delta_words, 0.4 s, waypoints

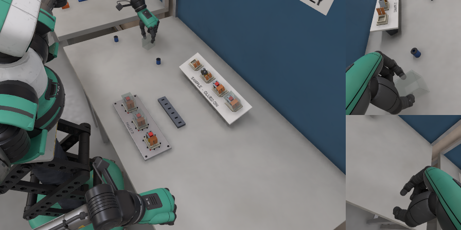R -25 664 231, 0 100 0, 90 0 43, 14, tips 15 26 124, 15 67 126, 7 44 74, -10 40 66, -21 39 59. L -101 774 1116, 0 100 0, -76 0 65, 21, tips 15 -21 124, 15 -70 125, 6 -45 63, -10 -42 57, -22 -41 51. Base. Camera 846, 2 77 63, 100 -2 0

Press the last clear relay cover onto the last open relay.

R right 0 close 1t500500500i500500500m499500499r500501499l500500500 L right 3 up 12 near 43 ccw 5 close 15t503471491i504529490m500500500r500500500l501501501
